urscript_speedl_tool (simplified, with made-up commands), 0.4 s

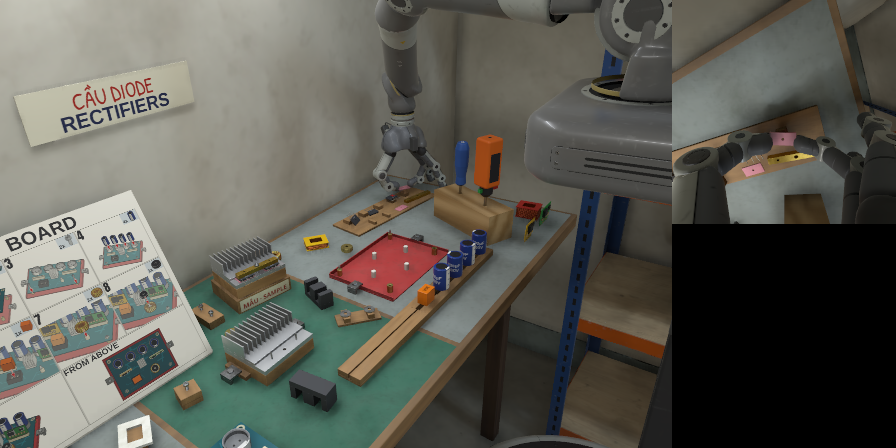R 145 542 1291, 0 100 0, 93 0 37, 24, tips 0 -26 158, 30 102 173, 0 22 160, -30 102 173. Base. Camera 570, -3 44 90, 100 7 0

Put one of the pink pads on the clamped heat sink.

speedl(in_tool([-0.013, -0.012, -0.096, 0.00, 0.00, -0.01]), a=5)
rq_move(240)
set_thumb([0.000, 0.000, 0.000])
set_index([0.000, -0.003, 0.002])
set_middle([0.000, 0.000, 0.000])
set_ring([0.000, -0.003, 0.002])
set_base([0.000, 0.000, 0.000])
